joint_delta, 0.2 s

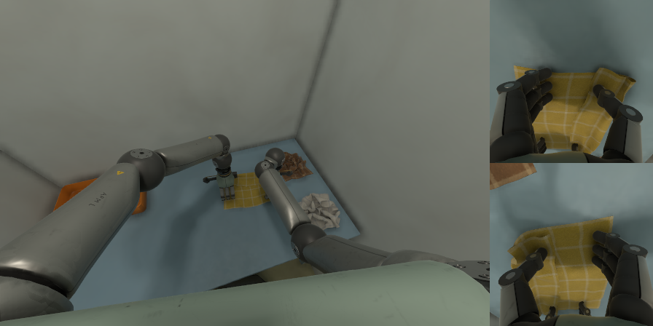R joints 23 -5 -14 68 57 -92 134, 560 -178 818, -2 2 -100, -100 -5 1, 72, tips 0 -49 145, 23 41 146, 0 42 147, -23 41 147. L joints 70 -1 -109 45 -64 -1 -39, 574 24 818, -2 -1 -100, 100 5 -2, 65, tips 0 45 145, 23 -38 146, 0 -38 147, -23 -39 147. Torso joints 870. Base. Head -7 52. Camera 129 -9 1590, 61 -7 -79, -12 -99 0

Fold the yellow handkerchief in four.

R504494509490494510499508t500496500i500508500m500504500r500504500 L499496498489501505495507t500503500i500497500m500497500r500497500 B500500500 E501500
